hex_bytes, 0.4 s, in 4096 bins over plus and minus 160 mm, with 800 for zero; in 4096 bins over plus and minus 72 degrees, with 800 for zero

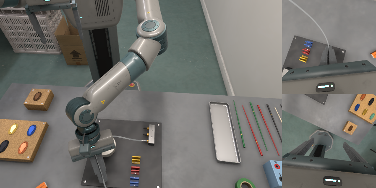R -299 425 630, 0 100 0, -98 0 -22, 128. L -122 668 185, 15 90 -42, -94 -1 -35, 4. Camera 709, 1 77 63, 100 -1 0

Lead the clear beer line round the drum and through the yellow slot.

80080080080080080000074B5567C99397584FFFFF
